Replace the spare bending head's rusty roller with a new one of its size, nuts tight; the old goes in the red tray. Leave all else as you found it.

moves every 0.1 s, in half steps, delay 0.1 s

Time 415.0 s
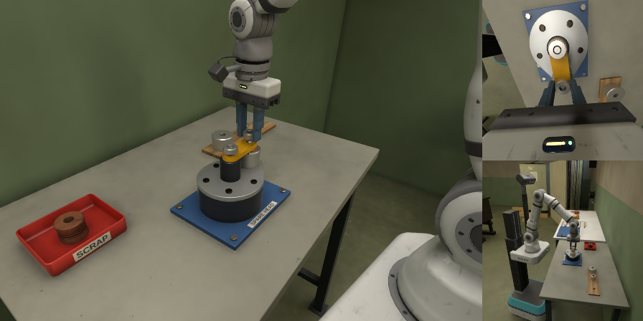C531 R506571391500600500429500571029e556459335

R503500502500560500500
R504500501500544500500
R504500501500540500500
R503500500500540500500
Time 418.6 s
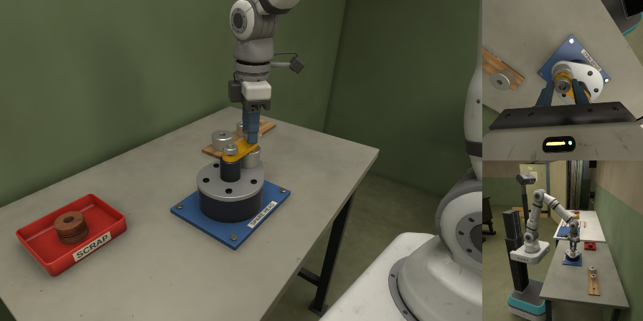C531 R506572391500600501532501405036e556459335

R500498500498376499500
R500500500498376499500
R501500498500376500500
R501500498501376498500
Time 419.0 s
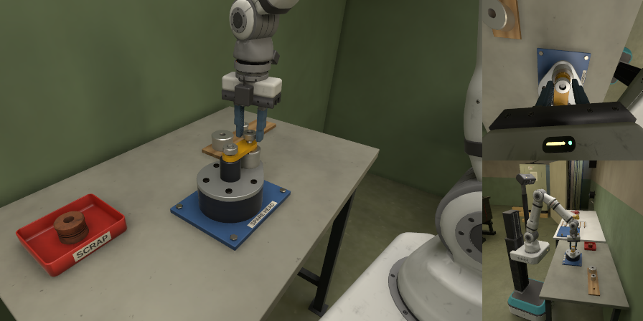C531 R506572391500600500594500466036e556459335

R500500500501376498500
R500500500500376497500
R500500500500376497500
R500500500500376500500
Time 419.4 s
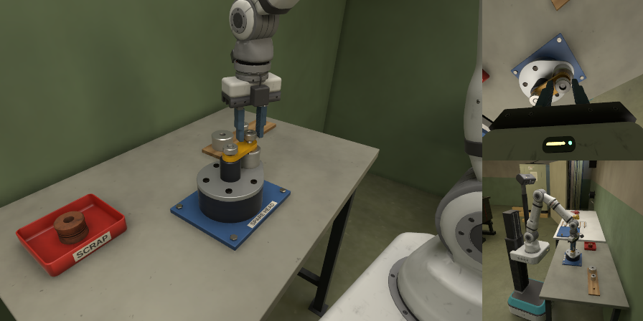C531 R506572391500600500585500552036e556459335

R500500500500376500500
R502498501501378498500
R500498500501376498500
R500500500500376497500
